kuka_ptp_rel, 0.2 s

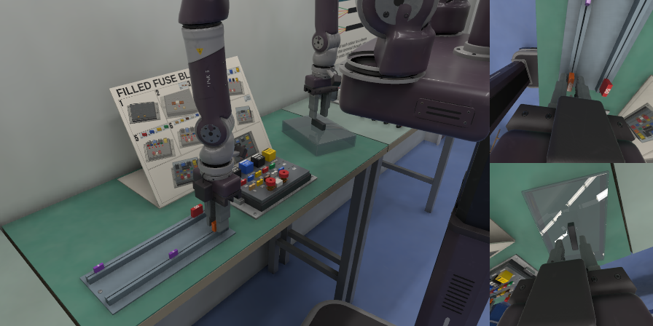R joints 16 55 21 111 -1 -6 15, 345 -269 91, -1 0 -100, -49 -87 0, 32. L joints 22 47 55 83 3 -5 56, 318 292 36, 0 1 -100, 99 -16 0, 20. Torso joints 868. Base. Camera -96 810 554, 48 -72 -49, -83 -56 1

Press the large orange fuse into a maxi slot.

L: PTP_REL {A1 0.00, A2 -0.03, A3 0.08, A4 0.16, A5 0.49, A6 -0.44, A7 -0.47}
L: GRIP(0.9)
